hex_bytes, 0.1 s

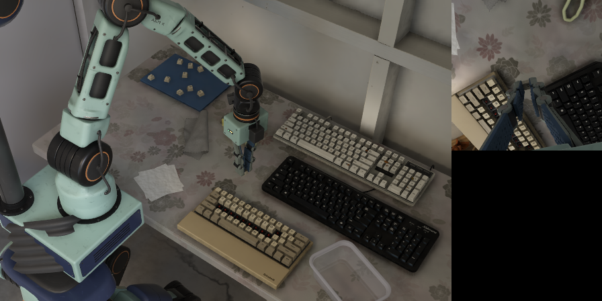R 51 1254 1188, -1 100 1, 78 0 63, 13. Base. Camera 1332, 0 71 70, 100 0 0

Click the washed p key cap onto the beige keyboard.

6A77957FF7FE801778FFF800800800
